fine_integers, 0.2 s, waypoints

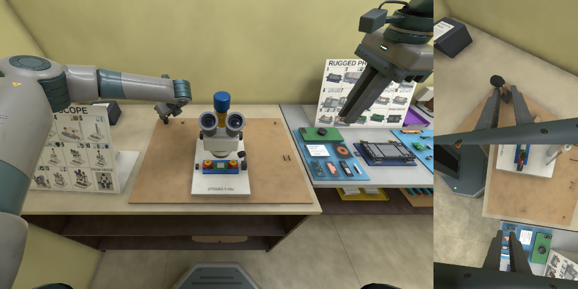R 466 -324 300, 0 0 -100, 100 1 0, 15. L 770 244 60, 47 47 -75, 71 -70 0, 24. Base. Head 0 48. Camera 135 -1 561, 67 0 -74, 0 -100 0
46634,-32367,29961,-22084,-22329,-19,1459,76961,24374,5985,-24957,-10409,-9522,2382,0,0,0,5,8347

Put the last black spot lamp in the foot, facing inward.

46645,-32453,29937,-22076,-22314,-84,1459,76960,24373,6085,-25023,-10315,-9484,0,54,-48,0,-18,8343
